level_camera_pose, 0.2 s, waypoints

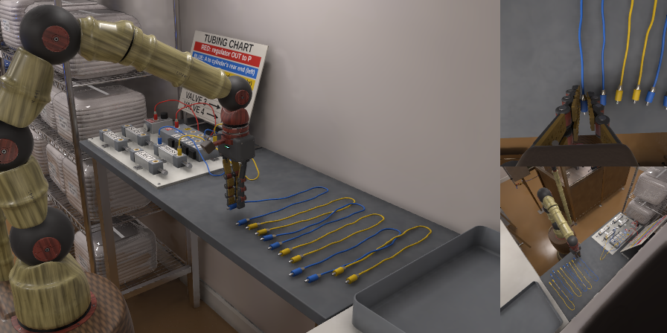R -29 586 1174, 2 100 1, 62 0 -78, 11. Camera 635, 0 39 92, 100 0 0
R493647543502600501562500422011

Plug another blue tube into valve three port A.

R492633546507600505562500422000
